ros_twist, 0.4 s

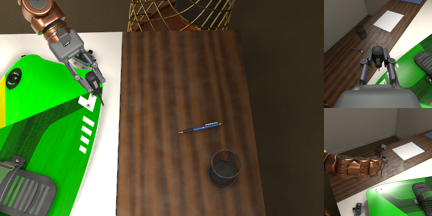R 727 373 278, 7 85 -52, 99 -12 -7, 26. Camera 953 839 1082, -32 -33 -89, -70 72 -1

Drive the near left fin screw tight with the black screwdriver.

twist: {linear: {x: 0.054, y: -0.127, z: -0.078}, angular: {x: 0.03, y: 0.07, z: -0.03}}
gripper: {position: 0.001}
